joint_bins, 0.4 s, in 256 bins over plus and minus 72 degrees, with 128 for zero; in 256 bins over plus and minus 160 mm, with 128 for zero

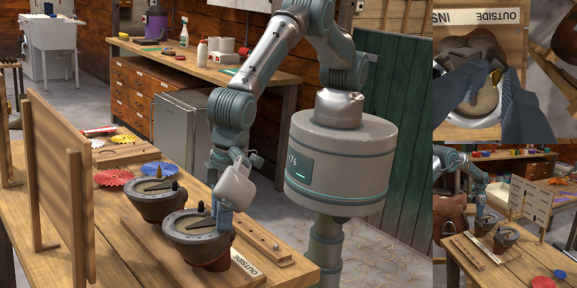R joints -34 58 64 -1 58 44, 614 398 136, 0 -1 -100, 16 99 -1, 22. Torso joints 341. Base. Camera 1004 1180 622, -40 -85 -34, -91 40 5

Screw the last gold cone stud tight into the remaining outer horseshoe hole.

128 126 133 128 125 45 64 128 128 128 128
